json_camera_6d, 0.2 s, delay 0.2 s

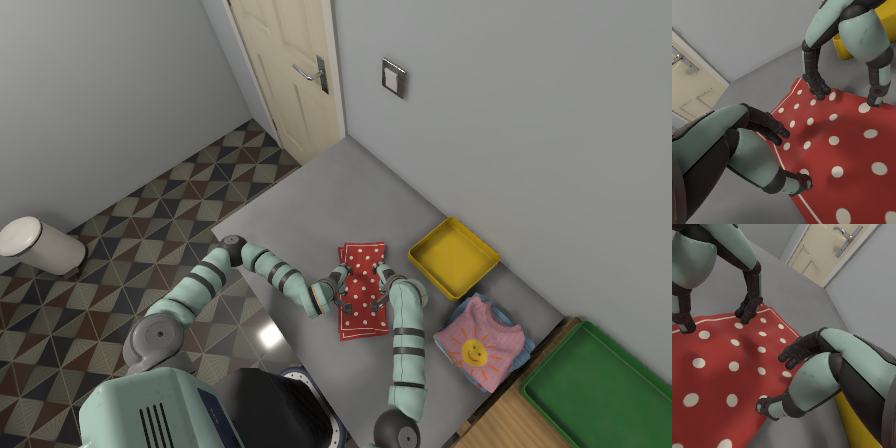R 130 175 970, -9 47 88, -18 -88 45, 50, tips 13 8 104, 18 71 106, 3 70 105. L 35 181 980, 31 43 85, -22 90 -37, 50, tips 12 -8 105, 18 -70 105, 3 -71 106. Base. Camera 983, -11 -47 -88
{"right": {"position": [0.130, 0.175, 0.970], "rotation": [-0.979, 0.121, -0.162, -0.183, -0.875, 0.448], "gripper": 0.050, "thumb": [0.013, 0.008, 0.104], "index": [0.018, 0.071, 0.106], "middle": [0.003, 0.070, 0.105]}, "left": {"position": [0.035, 0.181, 0.980], "rotation": [0.925, 0.077, -0.373, -0.224, 0.901, -0.371], "gripper": 0.050, "thumb": [0.012, -0.008, 0.105], "index": [0.018, -0.070, 0.105], "middle": [0.003, -0.071, 0.106]}, "base": [0.000, 0.000, 0.000]}

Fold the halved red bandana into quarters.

{"right": {"position": [0.130, 0.178, 0.975], "rotation": [-0.979, 0.121, -0.162, -0.182, -0.875, 0.448], "gripper": 0.050, "thumb": [0.013, 0.008, 0.104], "index": [0.018, 0.070, 0.106], "middle": [0.003, 0.071, 0.105]}, "left": {"position": [0.036, 0.182, 0.984], "rotation": [0.925, 0.077, -0.373, -0.225, 0.901, -0.371], "gripper": 0.050, "thumb": [0.013, -0.008, 0.105], "index": [0.018, -0.070, 0.105], "middle": [0.003, -0.071, 0.106]}, "base": [0.000, 0.000, 0.000]}
